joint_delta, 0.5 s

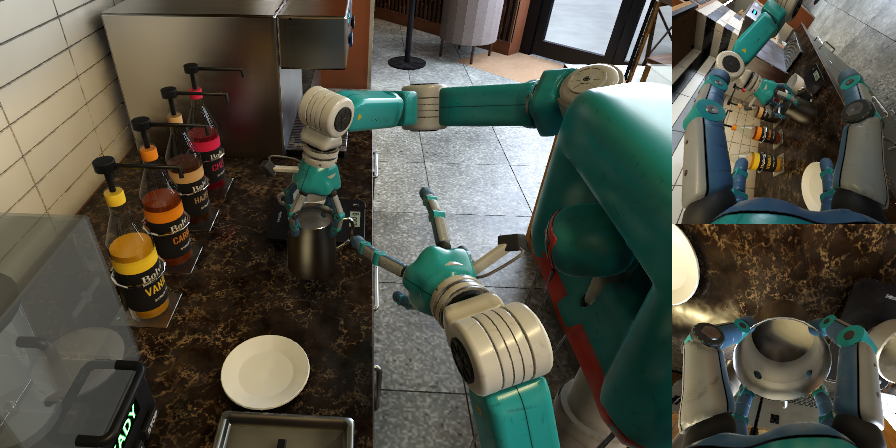R joints 58 46 -43 98 -111 99 -5, 504 -225 144, 15 6 -99, -51 -85 -13, 76, tips 0 -45 123, 41 0 123, 0 44 123, -46 0 123. L joints 24 10 -16 138 59 -78 66, 344 9 278, 27 -93 -24, -95 -21 -24, 126, tips 0 73 123, 73 0 123, 0 -73 123, -73 0 123. Torso joints 637. Camera 414 496 673, 5 -80 -59, -100 -6 0

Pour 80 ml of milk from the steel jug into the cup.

R564518450428568517776485t500524495i461500484m500459485r542500485 L499500500500500500500500
